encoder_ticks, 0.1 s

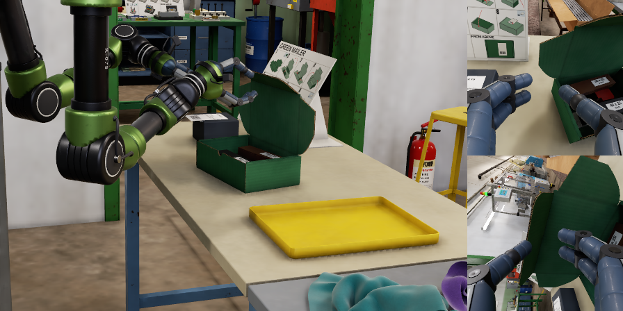R joints -31 -10 111 -132 -27 -76, 586 -57 1053, 98 -8 -17, -18 -30 -94, 31, tips 0 -24 145, 12 24 147, -12 24 147. L joints 17 8 107 70 -96 44, 628 194 1010, 79 -39 -47, -44 -90 1, 32, tips 0 25 145, 12 -23 146, -12 -24 147. Torso joints 628. Base. Camera -621 -1474 1384, 61 74 -26, 78 -63 3
1698,1935,3314,541,1740,1188,31,0,-24,145,12,24,147,-12,24,147,2242,2144,3263,2839,956,2548,32,0,25,145,12,-23,146,-12,-24,147,628,0,0,2048

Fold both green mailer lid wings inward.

1791,1872,3423,557,1997,1087,31,0,-25,146,12,23,147,-12,23,147,2242,2145,3262,2839,956,2548,32,0,25,145,12,-24,146,-12,-24,147,628,0,0,2048
